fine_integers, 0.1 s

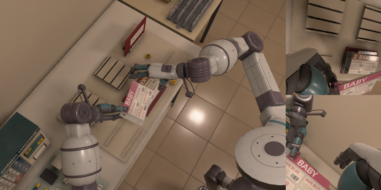R 698 -30 243, 33 16 -93, 84 41 37, 119, tips 21 -14 152, 30 130 153, 6 130 154. L 695 128 203, -57 -79 -24, -23 -12 96, 0, tips 22 -48 153, 30 -68 154, 5 -68 154. Base. Camera 413 494 1386, 20 -37 -91, -76 -64 9
69824,-2976,24283,15411,24623,4747,11900,2134,-1382,15183,2970,13002,15340,589,13019,15434,69480,12763,20275,17011,-6596,-3562,0,2187,-4760,15309,2986,-6822,15413,546,-6763,15431,0,0,0

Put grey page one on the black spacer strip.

69621,-2536,24227,15503,24619,4774,11900,2134,-1414,15175,2960,12929,15305,578,13048,15410,69511,12787,20234,16988,-6598,-3586,0,2281,-5852,14904,2954,-6038,15129,576,-6426,15291,15,-9,0
